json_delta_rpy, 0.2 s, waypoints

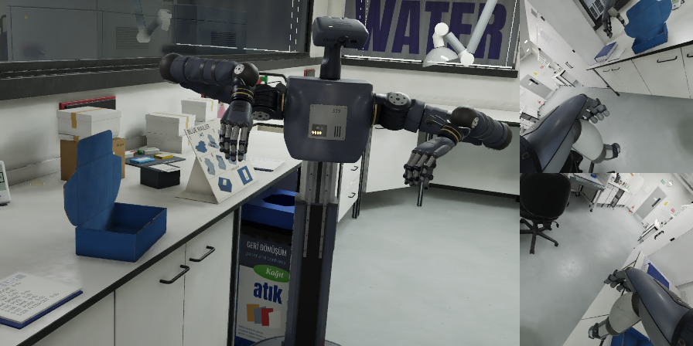R 535 -253 311, 0 0 -100, 100 -9 0, 84, tips 15 -3 125, 21 96 125, 4 96 125, -13 97 122, -28 97 106. L 470 234 251, 10 -15 -98, -56 81 -18, 54, tips 15 -12 124, 21 -81 126, 4 -82 126, -12 -82 122, -28 -84 109. Base. Camera 2051 -148 622, -97 -3 -23, -5 100 6

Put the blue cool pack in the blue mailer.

{"right": {"position": {"x": -0.2, "y": 0.0, "z": 0.1}, "thumb": {"thumb_x": 0.1, "thumb_y": 0.1, "thumb_z": 0.0}, "index": {"index_x": 0.0, "index_y": 0.1, "index_z": 0.0}, "middle": {"middle_x": 0.0, "middle_y": 0.1, "middle_z": 0.0}, "ring": {"ring_x": 0.0, "ring_y": 0.1, "ring_z": 0.0}, "little": {"little_x": 0.6, "little_y": -0.3, "little_z": 0.0}}, "left": {"position": {"x": -0.2, "y": 0.0, "z": 0.1}, "thumb": {"thumb_x": 0.1, "thumb_y": 0.3, "thumb_z": -0.1}, "index": {"index_x": 0.0, "index_y": 0.3, "index_z": -0.8}, "middle": {"middle_x": 0.0, "middle_y": -0.1, "middle_z": 0.0}, "ring": {"ring_x": 0.1, "ring_y": 0.0, "ring_z": -0.1}, "little": {"little_x": 0.0, "little_y": -0.2, "little_z": 0.0}}, "base": {"forward": -6.4, "left": 0.0, "turn_left": 0.0}}
